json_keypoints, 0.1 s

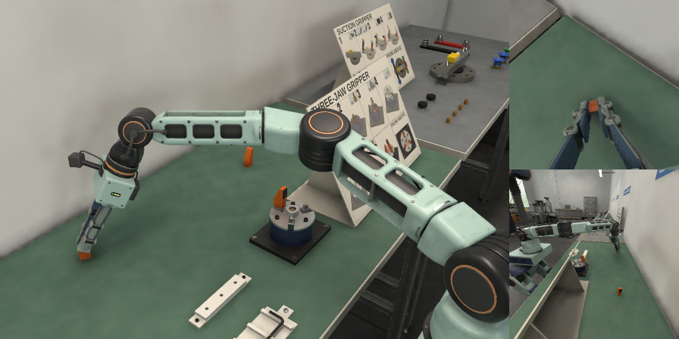R 752 215 897, 27 42 -86, 84 -55 0, 15. Base. Camera -5 614 1573, 51 -67 -54, -79 -61 0
{"arm": {"points": [719.1, 164.9, 1000.7, 737.4, 224.9, 896.9, 766.6, 205.9, 896.9]}, "base": [0.0, 0.0, 0.000]}

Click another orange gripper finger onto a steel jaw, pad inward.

{"arm": {"points": [710.0, 162.9, 1015.7, 738.8, 216.8, 911.9, 754.7, 204.5, 911.9]}, "base": [0.1, -0.1, 0.000]}
